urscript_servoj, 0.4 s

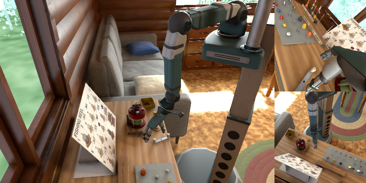R joints -62 84 101 -43 0, 261 411 55, 0 0 -100, 47 88 0, 96, tips 15 -12 123, 21 104 125, 4 102 125. Torso joints 939. Base. Camera -72 1126 839, 44 -72 -54, -86 -51 -1
servoj([-1.0819, 1.4680, 1.7715, -0.7430, 0.0012])
rq_move(0)
set_thumb([0.015, -0.012, 0.123])
set_index([0.021, 0.104, 0.125])
set_middle([0.004, 0.102, 0.125])
set_torso([0.939])
set_base([0.000, 0.000, 0.0000])

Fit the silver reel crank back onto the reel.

servoj([-1.0828, 1.4679, 1.7716, -0.7431, 0.0019])
rq_move(53)
set_thumb([0.015, 0.005, 0.125])
set_index([0.021, 0.092, 0.126])
set_middle([0.004, 0.095, 0.126])
set_base([0.000, 0.000, -0.0005])
